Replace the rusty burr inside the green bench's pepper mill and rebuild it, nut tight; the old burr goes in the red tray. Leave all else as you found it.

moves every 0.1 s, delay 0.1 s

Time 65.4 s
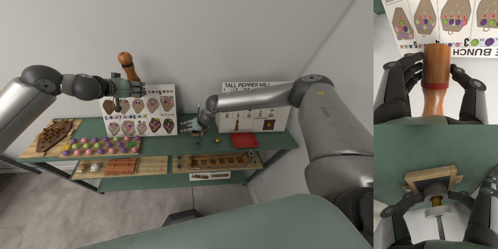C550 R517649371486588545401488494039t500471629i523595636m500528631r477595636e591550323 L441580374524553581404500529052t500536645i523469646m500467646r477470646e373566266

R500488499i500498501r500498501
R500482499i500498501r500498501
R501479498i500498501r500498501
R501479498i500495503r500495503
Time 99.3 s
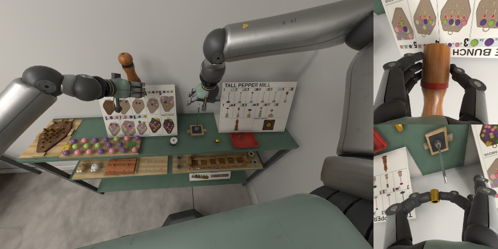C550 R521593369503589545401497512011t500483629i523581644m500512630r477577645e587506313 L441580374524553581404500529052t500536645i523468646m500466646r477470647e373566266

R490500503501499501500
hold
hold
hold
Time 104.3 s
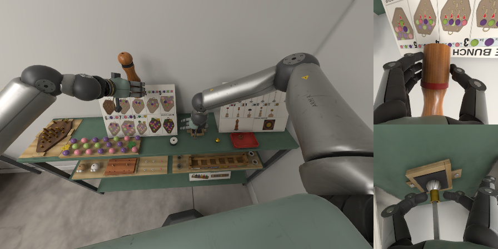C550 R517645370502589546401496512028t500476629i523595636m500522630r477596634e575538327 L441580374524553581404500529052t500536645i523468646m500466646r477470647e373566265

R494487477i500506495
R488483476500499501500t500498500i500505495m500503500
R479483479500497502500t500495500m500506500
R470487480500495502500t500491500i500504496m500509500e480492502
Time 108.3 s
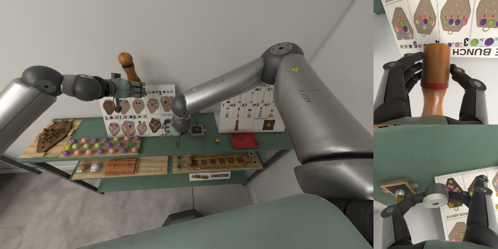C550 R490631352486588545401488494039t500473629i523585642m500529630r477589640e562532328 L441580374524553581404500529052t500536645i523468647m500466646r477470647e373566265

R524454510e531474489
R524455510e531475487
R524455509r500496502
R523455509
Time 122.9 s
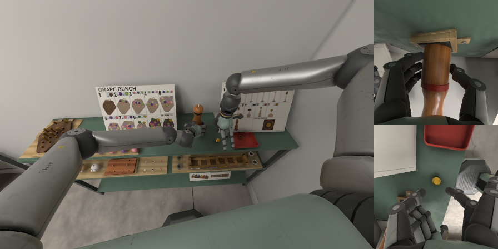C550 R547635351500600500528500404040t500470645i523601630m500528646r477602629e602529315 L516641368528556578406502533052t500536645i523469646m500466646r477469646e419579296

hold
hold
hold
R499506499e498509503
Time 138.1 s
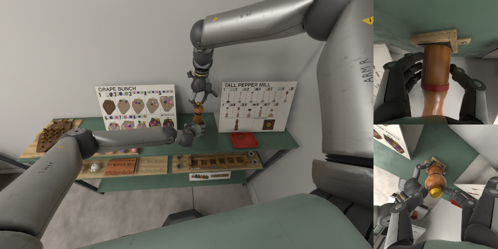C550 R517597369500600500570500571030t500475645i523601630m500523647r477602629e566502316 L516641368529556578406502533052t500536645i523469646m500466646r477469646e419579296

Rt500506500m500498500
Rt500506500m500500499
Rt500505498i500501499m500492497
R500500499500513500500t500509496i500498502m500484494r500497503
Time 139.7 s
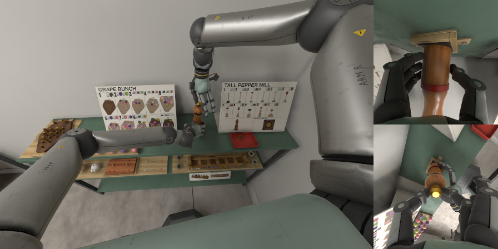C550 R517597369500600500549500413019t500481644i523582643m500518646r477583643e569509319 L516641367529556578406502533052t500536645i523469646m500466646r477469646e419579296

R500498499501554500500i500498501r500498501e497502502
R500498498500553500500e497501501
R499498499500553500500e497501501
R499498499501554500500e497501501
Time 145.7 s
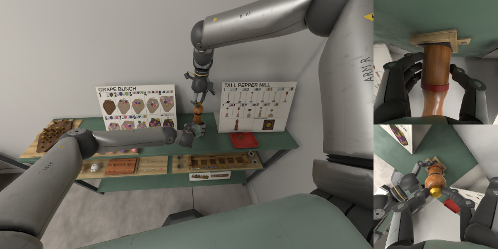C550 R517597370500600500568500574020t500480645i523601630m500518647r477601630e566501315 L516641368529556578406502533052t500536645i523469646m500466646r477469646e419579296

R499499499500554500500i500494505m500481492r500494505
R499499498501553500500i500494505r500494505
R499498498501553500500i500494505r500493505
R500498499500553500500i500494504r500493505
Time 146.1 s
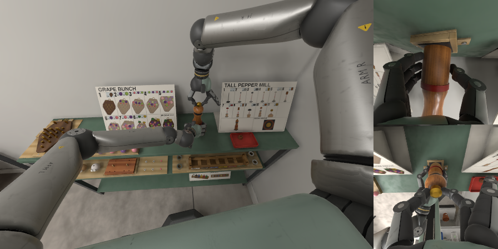C550 R517597369500600500600500504019t500481644i523594636m500518646r477594636e569506318 L516641367528556578406502533052t500536645i523469646m500466646r477469646e419579296

R499499499500555500500r500493504e497506503
R499498499500554500500i500497502r500493504
R499498498500553500500i500496503r500494503e496500501
R499499499500554500500r500494503
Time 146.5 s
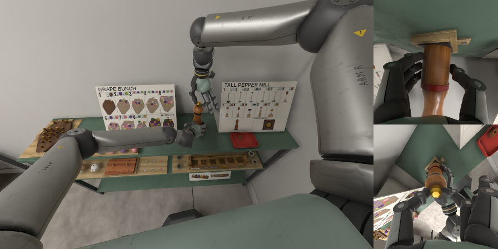C550 R517597369500600500572500430019t500481644i523589640m500518646r477586641e570509319 L516641367529556578406502533052t500536645i523469646m500466646r477469646e419579296

R499498498501554500500i500498501r500495503e496498500
R499498499501554500500i500502499r500495502
R499498499500554500500e496500501
R499499499500554500500e496500501
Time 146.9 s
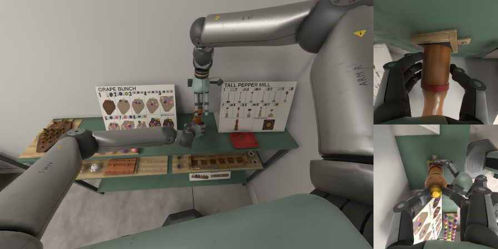C550 R517597369500600500500500400019t500481644i523585642m500517646r477579645e570509319 L516641367528556578406502533052t500536645i523469646m500466646r477469646e419579296

R499498498501555500500e496499500
R499498498501553500500e498502501
R499498499500554500500e497501501
R499498499500554500500e497502502
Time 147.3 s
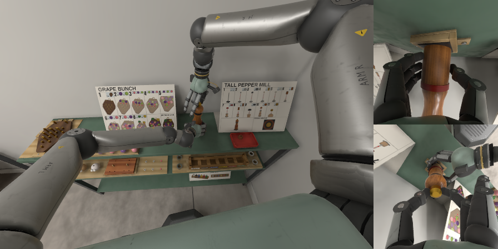C550 R517597369500600500427500431019t500481645i523588641m500517646r477578645e570509319 L516641367528556578406502533052t500536645i523469646m500466646r477469646e419579296

R499498499501553500500e497500501
R500498499501555500500e497502502
R500498499500554500500e496501501
R499498499500555500500e495499500
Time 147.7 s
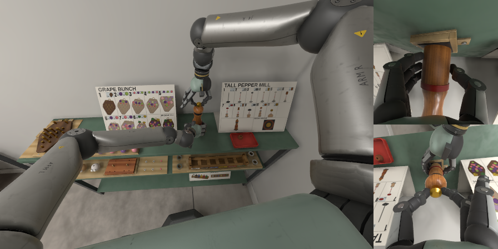C550 R517597369500600500400500504019t500481645i523588641m500517646r477578645e570509319 L516641367528556578406502533052t500536645i523469646m500466646r477469646e419579296

R499498499500554499500e496499500
R500498499500554499500e497501501 Li500511499m500517496r500515496
R500498499501554500500m500483493e498502501
R499498498501555500500t500506498i500501500m500491497e499503501
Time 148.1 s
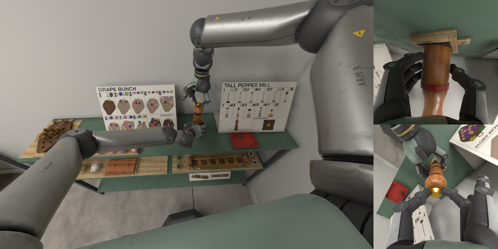C550 R517598369500600500433500575019t500481645i523588641m500517646r477578645e570509319 L516641367528556578406502533052t500536645i523469646m500466646r477469646e419579296

R500498498500554500500t500499500m500500501e497501501
R500498499500539500500m500501500
R499498499500519500500t500499500
Rm500500499
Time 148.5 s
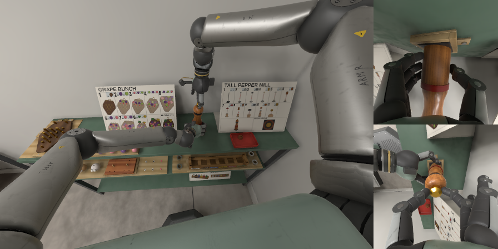C550 R517597369500600500493500600023t500479645i523588641m500519647r477578645e570509319 L516641367528556578406502533052t500536645i523469647m500466646r477469646e419579296

Rt500499499m500501499
Rt500495500m500505500r500503499
Rt500490500i500508495m500510500r500512494
Ri500511492m500508500r500514492
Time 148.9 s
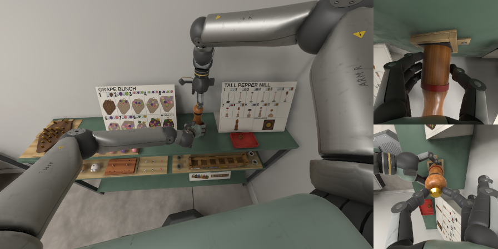C550 R516597369500600500494500600028t500476645i523588640m500522646r477580644e570510320 L516641367528556578406502533052t500536645i523469647m500466646r477469646e419579296

Rt500495500i500510492m500505500r500514492
Ri500508493r500513491
R500501498r500510492
R500501498500499500500i500504497r500506495
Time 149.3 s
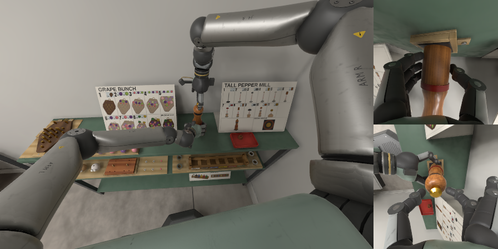C550 R516597369500600500494500600041t500470645i523599632m500528646r477598633e570510320 L516641367528556578406502533052t500536645i523469647m500466646r477469646e419579296

R500501499500482500500r500504496
R500500499500461500500e493492497
R500499499500449500500
R500498499500447500500r500504496
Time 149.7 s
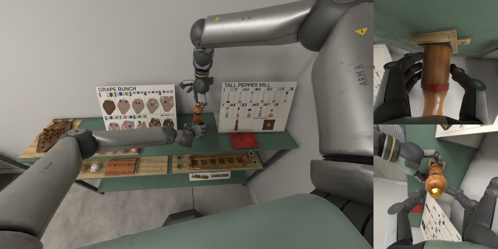C550 R517598369500600500458500591041t500470645i523603629m500528646r477599632e569508319 L516641367528556578406502533052t500536645i523469647m500466646r477469646e419579296

R500499499500446500500r500504496
R500499499500447500500
R500500499500447500500e496501501
R500500499500446500500
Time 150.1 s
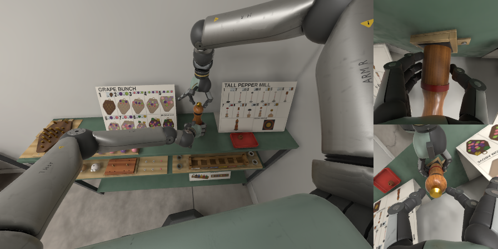C550 R517598369500600500405500533041t500470645i523602629m500528646r477599632e568504317 L516641367528556578406502533052t500536645i523469647m500466646r477469646e419579296

R500500499500446500500e498503502
R500499499500446500500e498503503
R500499499500447500500r500504496e497503502
R500499499500446500500e497503502
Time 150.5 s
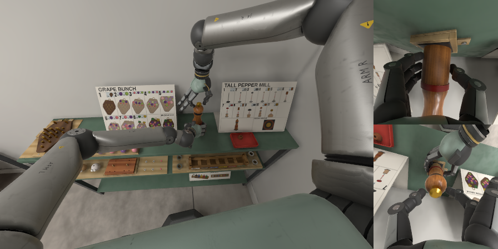C550 R517598369500600500411500454041t500470645i523602629m500528646r477599633e568505317 L516641367528556578406502533052t500536645i523469647m500466646r477469646e419579296

R499499499499447500500
R499499499500447500500e496502502
R500499499500445500500r500504496
R500500499500445500500e497502502
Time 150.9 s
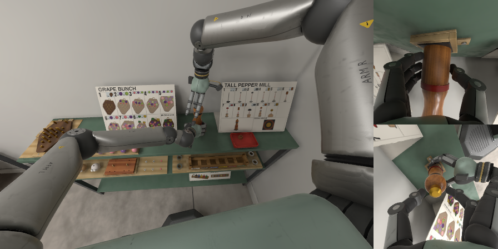C550 R517597369500600500471500404041t500470645i523602629m500528646r477599633e568504317 L516641367528556578406502533052t500536645i523469647m500466646r477469646e419579296

R500499499500446500500e497502502
R500499499500447500500e497501501
R500499499500447500500r500504496e498503502 Li500513498
R499500498500447500500
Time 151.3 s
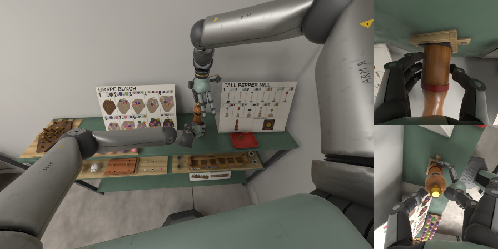C550 R517597369500600500550500413041t500470645i523602629m500528646r477598633e568504317 L516641367528556578406502533052t500536645i523469647m500466646r477469646e419579296

R500500499500447500500e497502501
R500499499500446500500e498503502
R500499499500447500500r500504496e498502502
R500499499500446500500t500501500m500499500e498502502
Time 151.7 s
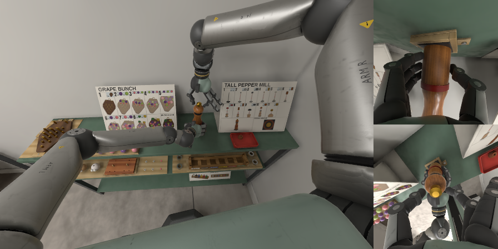C550 R517597369500600500597500475041t500470645i523602629m500528646r477598633e568505317 L516641367528556578406502533052t500536645i523469647m500466646r477469646e419580296

R500500498500446500500t500504500m500496500r500505496
R499500499499446500500t500505500e497502501
R499499499500446500500t500505500m500496500
R500499499500448500500t500505500m500496500
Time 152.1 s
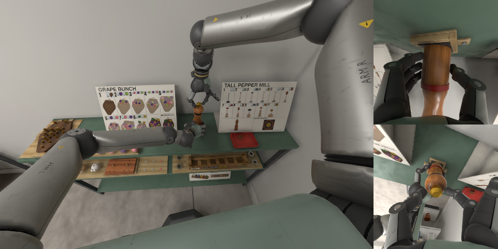C550 R516598369500600500585500553034t500473645i523602629m500525646r477601631e567504317 L516641367528556578406502533052t500536645i523469647m500466646r477469646e419579296

R500499498500464500500t500505500m500496500
R500499499500485500500t500505500m500496500
Rt500505500m500496500
R500499499500500500500t500505500m500496500
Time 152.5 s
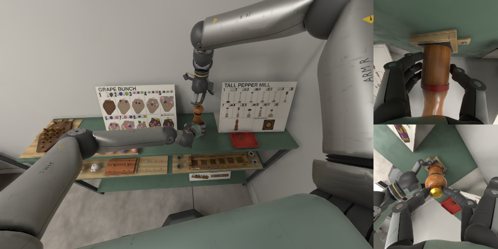C550 R517598369500600500556500583025t500478645i523602629m500521646r477602630e566502316 L516641368528556578406502533052t500536645i523469647m500466646r477469646e419579296

Rt500505500m500496500
R500499499500502500500t500502499m500497499
R500499499500518500500t500506497i500498502m500490496r500499501
R500500499500539500500t500510496i500495504m500482493r500496504
R500500499500551500500t500512495i500492506m500481492r500492506
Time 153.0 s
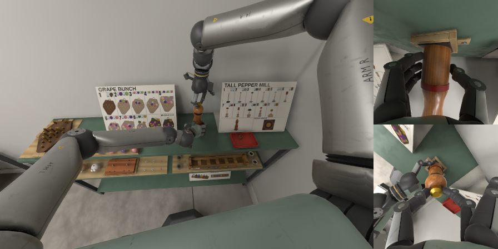C550 R517598369500600500564500576021t500481645i523602630m500519646r477601630e567503316 L516641367528556578406502533052t500536645i523469647m500466646r477469646e419579296

R500499499500553500500i500493505r500492506
R499499499500553500500t500512495i500494505m500482493r500494505
R500499499501553500500i500493504r500493504
R500498498501554499500t500512496i500493504r500493504e498505503
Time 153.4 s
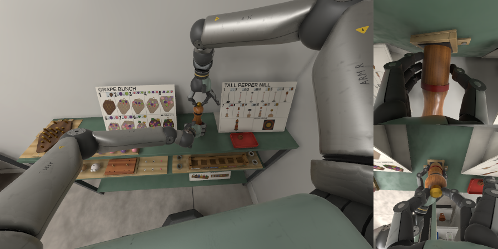C550 R517598369500600500600500509018t500481644i523594636m500518646r477593637e569508319 L516641367528556578406502533052t500536645i523469647m500466646r477469646e419579296

R500499498500554500500i500493504r500494504e496502502
R499499499500553500500i500493504r500493504e496500500
R500499499500554500500i500493504r500493504e496500500
R500499498500554500500i500493504r500496502e497500501
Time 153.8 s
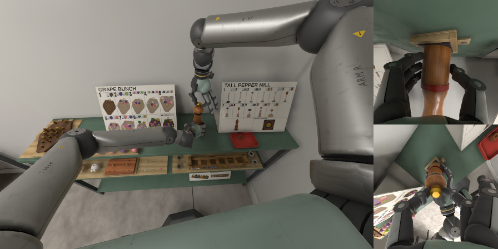C550 R517598369500600500576500435018t500481644i523586641m500518646r477586641e570509319 L516641367529556578406502533052t500536645i523469647m500466646r477469646e419579296

R499498498501554500500i500495502r500497501e498501501
R499499499501554500500e497501501
R500499499500554500500i500498501r500497501e497502501
R500498499500554500500e497502502
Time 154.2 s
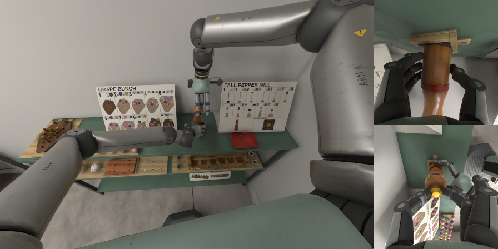C550 R517598369500600500506500400018t500481645i523578645m500518646r477580644e570509319 L516641367528556578406502533052t500536645i523469647m500466646r477469646e419579296

R499499498500555500500e497502502
R499499498501555500500e497501501
R500498498501553500500e496499500
R499498499500553500500e497502501
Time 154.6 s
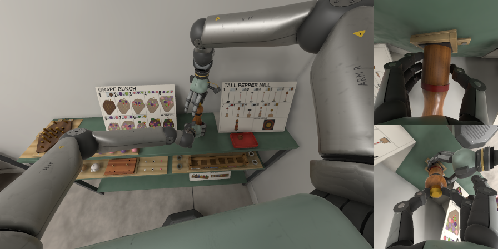C550 R517598369500600500431500428018t500481645i523578645m500517646r477579645e570509319 L516641367528556578406502533052t500536645i523469647m500466646r477469646e419579296

R499499499500554500500e496501501
R499499499500555500500e498503502
R499498498500554500500e497500501
R500498499501554500500
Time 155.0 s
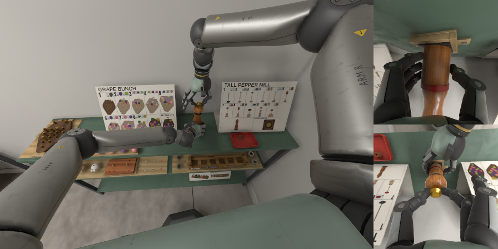C550 R517598369500600500400500498018t500481645i523578645m500517646r477579645e570509319 L516641367528556578406502533052t500536645i523469647m500466646r477469646e419579296

R499498498501555499500e497500500
R499499498500554500500e496500501
R499498499500554500500t500511496m500486495e496499500
R500498499500555500500t500505498m500494498e497502501
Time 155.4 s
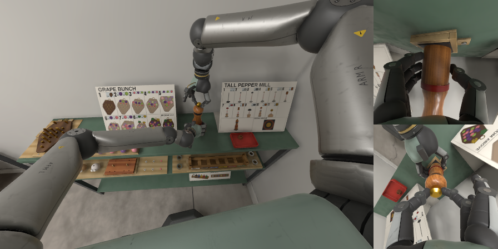C550 R517598369500600500429500571018t500481645i523578645m500517646r477579645e570509319 L516641367528556578406502533052t500536645i523469647m500466646r477469646e419579296

R499498498501552500500t500499500m500500499
R499499499501536500500m500501500
R500499499500515500500t500499500
Rt500499500
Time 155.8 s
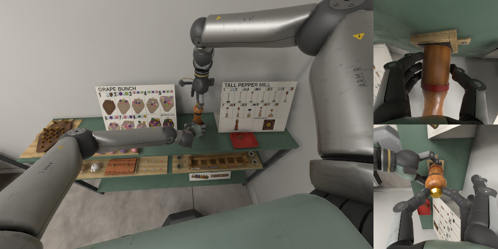C550 R517598369500600501492499600022t500480645i523578645m500519646r477579645e571511320 L516641367528556578406502533052t500536645i523469647m500466646r477469646e419579296

Rt500498500m500502500
Rt500493500i500506497m500506500r500506497
Rt500490500i500514492m500510500r500513493
Rt500492500i500517490m500507500r500514492
Ri500513491r500513491
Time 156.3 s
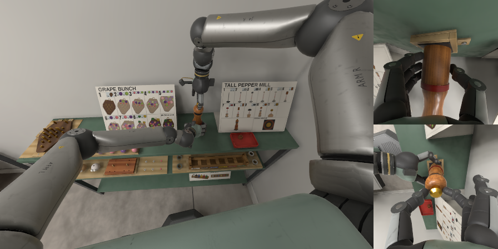C550 R517597369500600500494500600033t500474645i523583643m500525646r477584642e571511320 L516641367528556578406502533052t500536645i523469647m500466646r477469646e419579296

Ri500512491r500512491
Ri500509493r500509493
hold
Rr500503497
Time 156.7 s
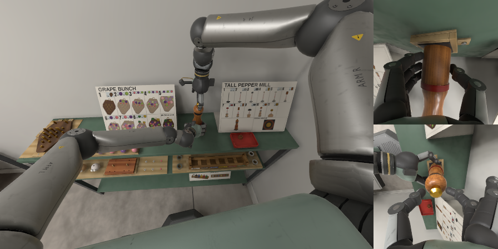C550 R517597369500600500494500600041t500469645i523599632m500528646r477599632e571511320 L516641367528556578406502533052t500536645i523469647m500466646r477469646e419579296

R500499498500492500500i500501499r500502498
R500499498500471500500t500501500e495494498
R500499499500454500500
R500499499500448500500
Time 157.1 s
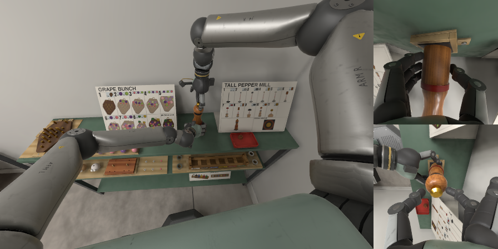C550 R517598369500600500475500597041t500469645i523602629m500528646r477602629e571510320 L516641367528556578406502533052t500536645i523469647m500466646r477469646e419579296

R500500499500446500500e492489496
R500499500500446500500
R499499499500446500500e493495498
R500499499500446500500
